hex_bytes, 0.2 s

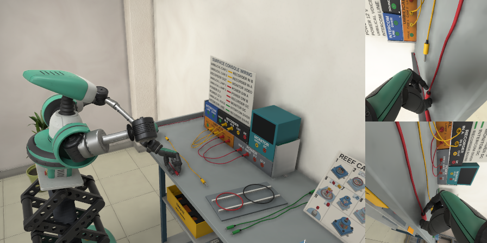R -34 936 1363, 30 67 -67, 93 -5 37, 9, tips 14 29 124, 15 63 125, 6 44 74, -9 40 65, -21 39 59. L -203 937 1784, -24 68 69, -92 6 -38, 10, tips 12 -30 124, 15 -66 126, 6 -43 74, -10 -40 66, -22 -39 59. Base. Camera 948, 0 43 90, 100 0 0

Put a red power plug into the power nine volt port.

81B800817800800800F4A7F77A68117F785780B80180181A80080180B7F580081A800800800800800800D3A8138087FA800800800800800800800800800800800800800800800
